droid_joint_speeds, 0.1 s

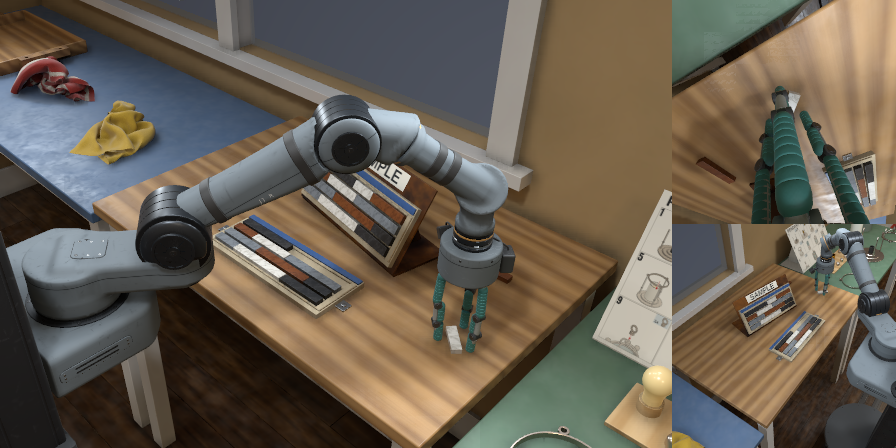R joints 37 0 53 72 -18 65 19, 550 -376 20, -1 0 -100, -96 -28 1, 53. Torso joints 742. Base. Camera -255 -853 875, 59 57 -57, 70 -71 1

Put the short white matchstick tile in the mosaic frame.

[0.00, 0.00, 0.00, 0.00, 0.00, 0.00, 0.00, 0.85, 0.000, 0.000, 0.000, 0.00]
